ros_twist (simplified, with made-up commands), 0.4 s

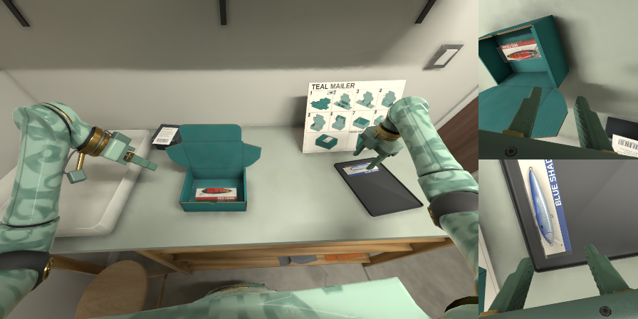R 487 -527 85, 0 1 -100, -99 -12 0, 63. L 461 232 180, 15 -50 -85, 57 75 -34, 40. Base. Head -6 49. Camera 132 -8 549, 66 -7 -75, -10 -99 0

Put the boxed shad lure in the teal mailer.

right_twist: {linear: {x: 0.002, y: -0.007, z: -0.002}, angular: {x: 0.00, y: 0.00, z: 0.00}}
right_gripper: {position: 0.063}
left_twist: {linear: {x: 0.000, y: 0.000, z: 0.000}, angular: {x: 0.00, y: 0.00, z: 0.00}}
left_gripper: {position: 0.040}
cmd_vel: {linear: {x: 0.000, y: 0.000}, angular: {z: 0.000}}
head: {pan: 0.00, tilt: 0.00}
